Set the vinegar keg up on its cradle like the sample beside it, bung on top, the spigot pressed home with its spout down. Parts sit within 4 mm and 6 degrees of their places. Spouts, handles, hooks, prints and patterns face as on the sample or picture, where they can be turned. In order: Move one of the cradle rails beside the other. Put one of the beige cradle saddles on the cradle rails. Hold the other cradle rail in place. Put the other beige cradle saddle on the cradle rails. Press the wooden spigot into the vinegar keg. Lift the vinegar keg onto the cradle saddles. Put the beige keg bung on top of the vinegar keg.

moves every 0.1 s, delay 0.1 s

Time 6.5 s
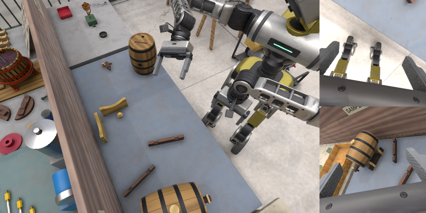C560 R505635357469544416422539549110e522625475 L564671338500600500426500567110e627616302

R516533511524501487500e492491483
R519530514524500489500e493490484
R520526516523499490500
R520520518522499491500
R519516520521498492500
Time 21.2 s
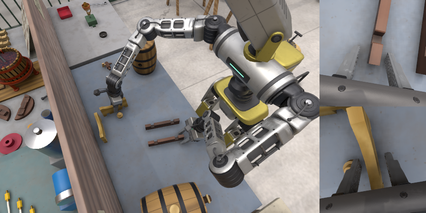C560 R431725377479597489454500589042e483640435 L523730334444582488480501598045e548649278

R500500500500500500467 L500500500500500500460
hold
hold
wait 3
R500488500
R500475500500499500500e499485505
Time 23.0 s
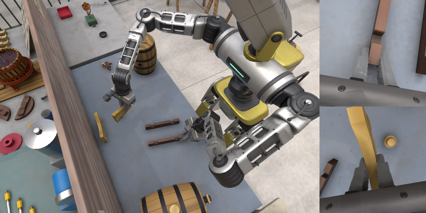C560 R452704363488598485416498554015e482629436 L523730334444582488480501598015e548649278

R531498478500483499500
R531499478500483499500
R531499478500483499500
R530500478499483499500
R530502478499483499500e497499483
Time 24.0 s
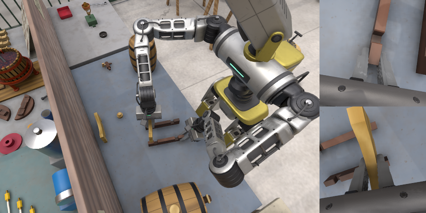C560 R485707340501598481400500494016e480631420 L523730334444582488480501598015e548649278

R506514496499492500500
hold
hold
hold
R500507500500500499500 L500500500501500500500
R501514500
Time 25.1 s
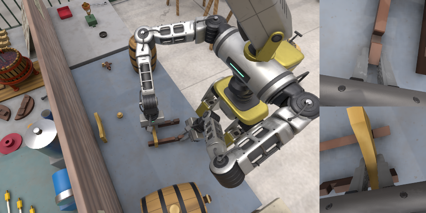C560 R489719337505597478402500481016e481639416 L523730334444582488479500598015e549649278

hold
R500507501502500500500e500499495
R500511501 Le503503497
R500513501 L501504500
R500513502 L502507499501500499500
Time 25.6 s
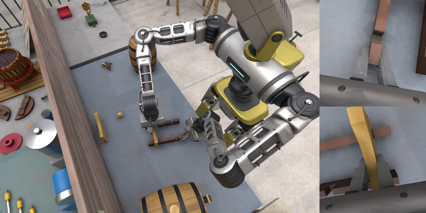C560 R488721337505598479402500481016e481639415 L523730334444582488479500598015e549649277

R500513502 L502508499
R500514502501500500500
R500514502
R500512502501500500500 L502507499
R500509502 L501504500
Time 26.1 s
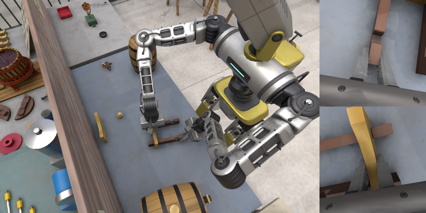C560 R489725338505597477402500481016e481642416 L523730334444582488479500598015e549650277

R500505502 L500501500501501500500
R500504502501500500500 L500500500
hold
hold
R500504502501500500527 L500500501
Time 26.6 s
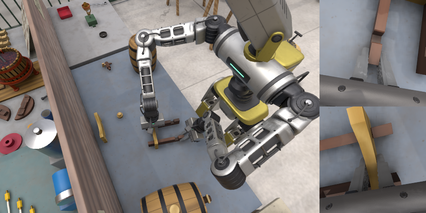C560 R489725338505597477402500481016e481642416 L523730333444582489480499598015e550650277

hold
R500504501 L500500501500500500500
L500500500
R500498500
R500487500
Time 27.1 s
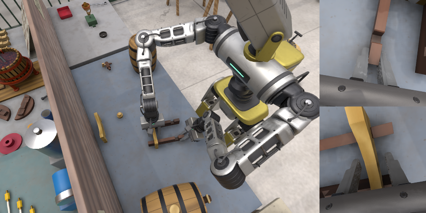C560 R489726338505597478402500481043e481643416 L523730334444582489480499598015e549650277

R500474500
R498463500500499501500e497477507
R493458501499498503500
R478466505498497505500
R463478508498497506500
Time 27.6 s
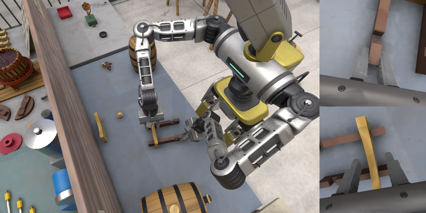C560 R486709338502597476402496478043e480634419 L523730334444582489480499598015e549650277

R454488508498496506500
R450493507497496506500
R450496507497496506500e501500507
R450496506498496507500e500499501
R450497506498497507500e500502499
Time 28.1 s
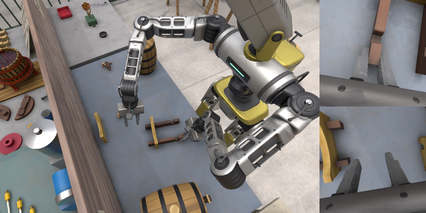C560 R460703342493596471405484472043e481631425 L523730334444582489480499598015e550650277

R450497505498497506500e500503496
R449496505498497506500
R450497504499496506500
R451499504499497506500
R453502504498497506500
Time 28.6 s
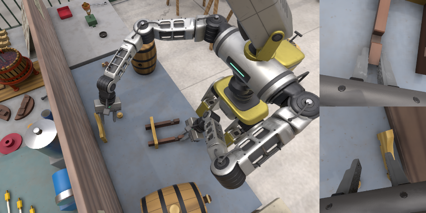C560 R432702344484593467410473467043e480633421 L523730334444582489480499598015e550650277

R463509502499497506500
R477515501499498505500
R489511500
hold
hold
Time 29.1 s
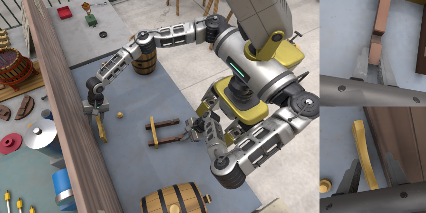C560 R417706345479591465413466464043e481640412 L523730334444582489480499598015e550650277

hold
R500512500
R500525499
R500534499
R500535500
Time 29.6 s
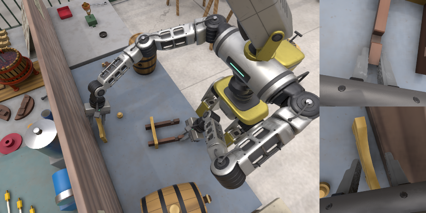C560 R417713345479591465413466464043e482643410 L523730334444582489480499598015e550650277

R500529500
R500520500
R500510500
hold
R500500500
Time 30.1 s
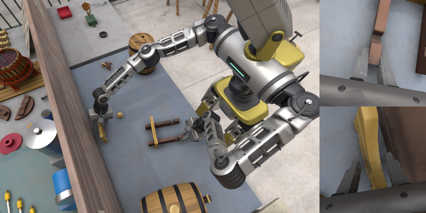C560 R417725345479591465413466464043e485651404 L523730334444582489480499598015e550650277

R500500500501500500460
R500500500501500500460
R500499500500500500469
R500500500
hold
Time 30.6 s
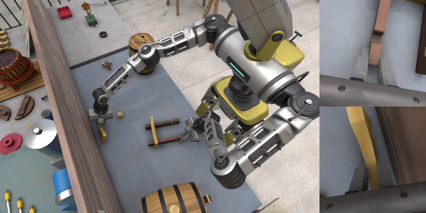C560 R418725345479591465413466464016e485651404 L523730334444582489480499598015e550650277

hold
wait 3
R500486500e494489510
R502471500e490479519
R510461500501501498500e491473524
R520458499501502496500e493470527
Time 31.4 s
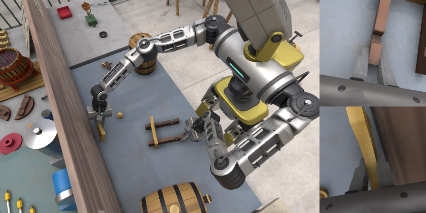C560 R418717345479591465413466464016e483647408 L523730334444582489480499598015e549650277

R531462499501503495500
R541468499501503494500
R547475498502502494500
R550481498502502495500
R552486498501503495500e501484517
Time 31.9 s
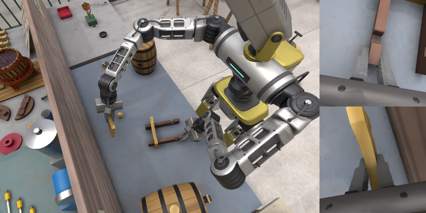C560 R436700345485594469409474468016e480632423 L523730334444582489480499598015e549650277

R553490498502503495500e502486512
R553493497502502495500e501491506
R553496497502502495500e501493504
R553498498502503495500e500496500
R554501498502503495500e500496498
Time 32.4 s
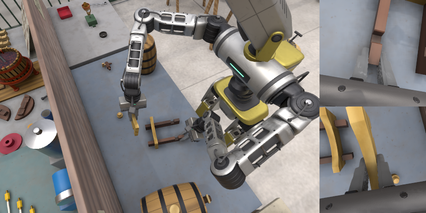C560 R468694344491596473405484472016e481625429 L523730334444582489480499598015e549650277

R554504497501502495500
R553508497502502495500
R552510497502503495500
R551515498502503495500
R548521498502502495500
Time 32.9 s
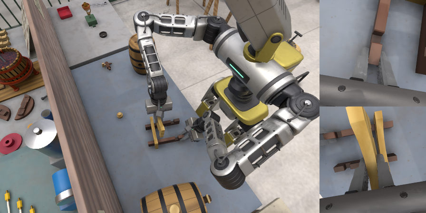C560 R498698343498597477403493477016e480626424 L523730334444582489480499598015e549650277

R543525498502502495500
R531527499502503496500e500515481
R518526500501502497500
R508516500
R502506500
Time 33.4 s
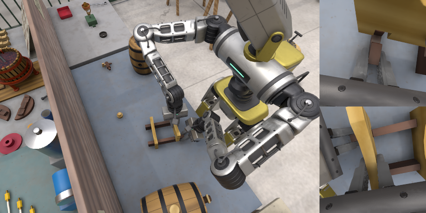C560 R515712343504598480402500480016e480634415 L523730334444582489480499598015e549650277

hold
hold
R500506501501501500500
R499513501
R499516501
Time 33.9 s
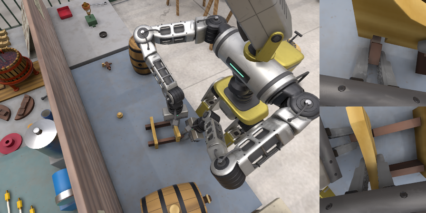C560 R515715343504598481402501481016e480636414 L523730334444582489480499598015e549650277

R500515501
R501511501
R500508501
hold
hold
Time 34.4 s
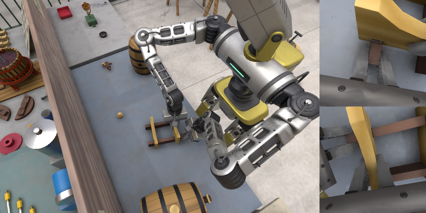C560 R515718343504598479402500481016e481639414 L523730334444582489480499598015e549650277

R500509501
R501514501502499499500
R501516501 L501504500
R500516501 L502507499500500499500
R500517501 L502508499
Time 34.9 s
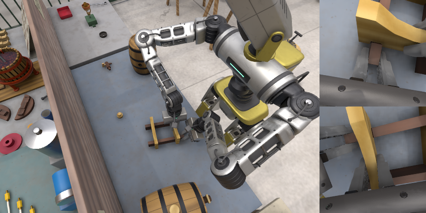C560 R515721343505598479402501480016e481641414 L523730334444582489480499598015e549650277

R500517501
R500517501
R500515501 L502507499
R500511501502500500500 L501504500
R500508501 L500501500501500500500
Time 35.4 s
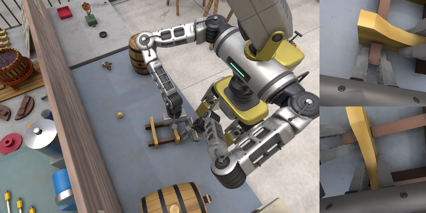C560 R515725343505598478402500480016e482644414 L523730334444582488480500598015e549650277

R500507501 L500500501
hold
hold
R500507501502500500527 L500500500500501500530
Re500499495
hold
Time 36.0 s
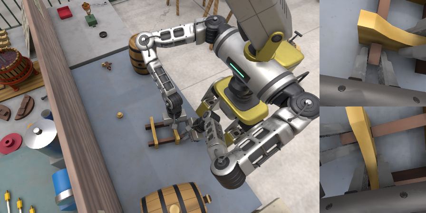C560 R515726344505598479402501480030e482644414 L523730334444582489480499598033e549650277

hold
R500493501 L502494500
R500480500 L505485501
R500467500 L506478501
R500457500 L507476501
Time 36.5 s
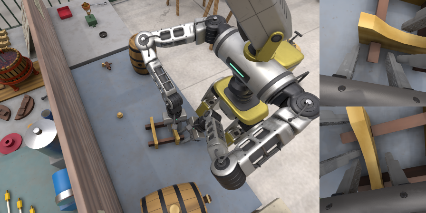C560 R515723344505598480402501480042e481641413 L524727334444582489480499598045e549648276

R500452500 L506482501
R500450500e499469507 L502492501e500497498
R500450500e500468506 Le499499501
R500450500e501471507
R500450500e502474507
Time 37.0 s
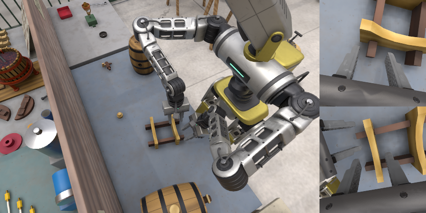C560 R515697344505598480402501480042e480626417 L526720334444582489480499598045e549644275

R500450499500500499500e503474507
R500456499e504477505
R500464500
R500476500
R500490500
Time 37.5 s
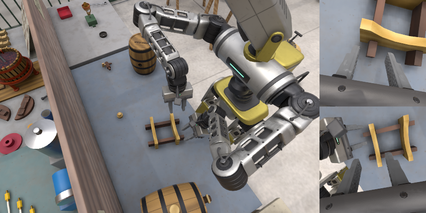C560 R515671344505598480402501480042e482613420 L526720334444582489480499598045e549644276

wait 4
R500501500
hold
R500501500
hold
hold
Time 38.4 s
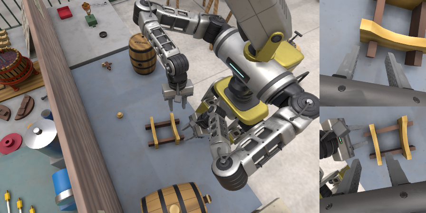C560 R515669344505598480402501480042e482612420 L526720334444582489480499598045e549644276

hold
B499500504
B497500511
B495500519
B494500527
R500500499 L501500499 B492500534
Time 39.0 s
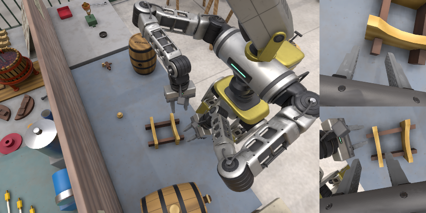C560 R518669341506598480403501476042e482612417 L529720332444582487476499597045e553644275

B491499541
R501500500 B489499548
L500500500500499500500 B488500554
B486500559
B485499564
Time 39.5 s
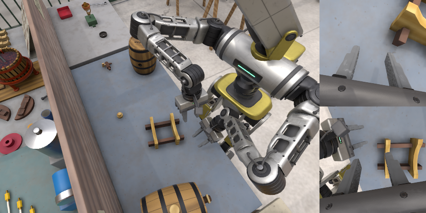C560 R530669331510598482409502459042e481612401 L543720325448582476458499591045e575644272

B484499569
R500500500 B484499573
B483498576
B482498578
B482499580
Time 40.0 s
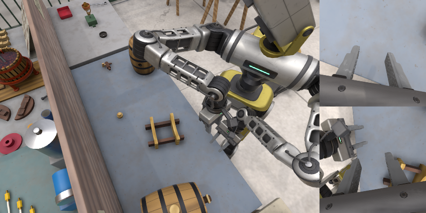C560 R552669321514598485424502435042e485612375 L566720318456582463435499576045e610644277

B482499581
B482499581
B482498580
B482498579
R500500500 L500500500 B482499577
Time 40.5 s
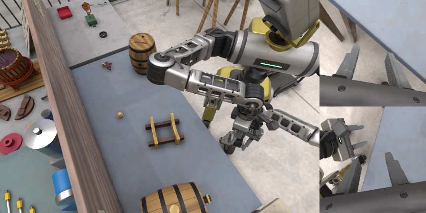C560 R578669318518598490447502415042e498612348 L592720319470582451415499552045e647644293

B483499574
B484499570
B485499566
B487499562
B488499556
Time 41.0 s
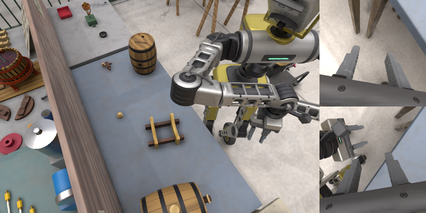C560 R601669321520598496473501404042e516612328 L615720327484582445404499527045e675644318

B489500550
B490500544
B491500537
R499500500 B493500530
L499500500 B495500522
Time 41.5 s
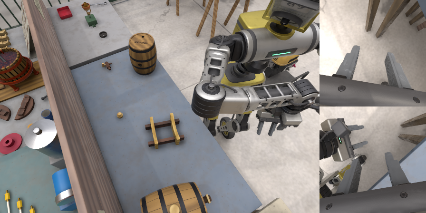C560 R615669327521598499490501401042e531612318 L627720335494582443400499509045e689644337

B497500514
B498500507
B496500502
B489500500
B479500499
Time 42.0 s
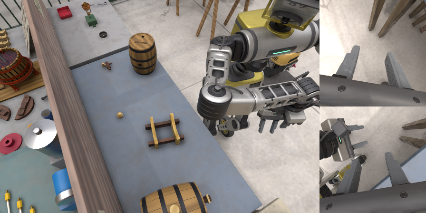C560 R618669329521598500493502400042e535612317 L630720337496582443400499506045e692644344

B469500500
B460500500
B452500500
B446500500
B441500500
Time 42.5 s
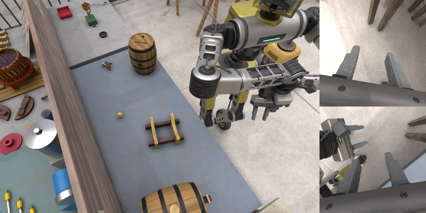C560 R613669350521598500493502400042e531612335 L625720358496582443400499506045e688644361

B437500500
B435500500
B434500500
B435500500
B437500500
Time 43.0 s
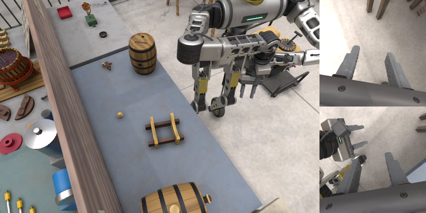C560 R605669385521598500493501400042e523612369 L617720393496582443400499506045e680644396

B441500500
B446500500
L500500499 B452500500
B459500500
B468500500
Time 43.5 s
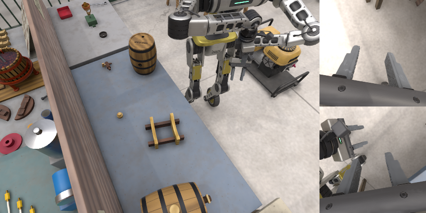C560 R598669415521598500493501400042e516612400 L610719423496582443400499506045e673644427

B478500500
B488500500
B497500499
B502500495
B504500487
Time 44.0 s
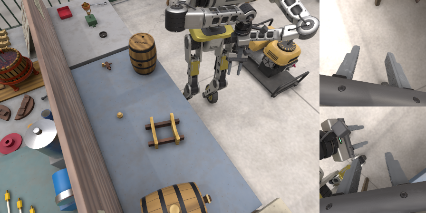C560 R596669423521598500493501400042e513612411 L608719431496582443400499506045e670644437

R499500500 B506499478
L499500500500501500500 B508499470
B509500463
B511500457
R500500500 B513499450
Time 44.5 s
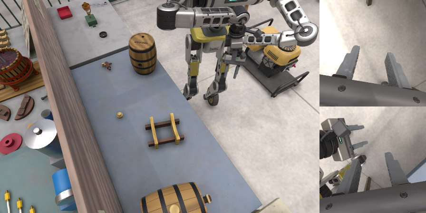C560 R587669418521598498482501402042e505612414 L600720424489582444402499518045e664644426

B515499444
L499500500 B517499438
B518499433
B519499429
R499500500 B520499426
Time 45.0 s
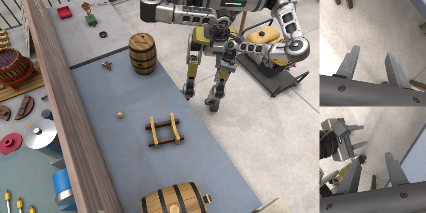C560 R568669411520598493460501408042e488612426 L582720414476582448408499540045e646644402

B521498423
B521498421
B522499420
R500500501 B522499419
B522498419
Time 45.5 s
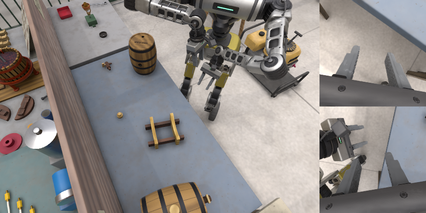C560 R541669409517598487434501425042e470612447 L556720408462582457425499566045e613644377

B521498421
B521498423
B520499425
B519499428
B518499433
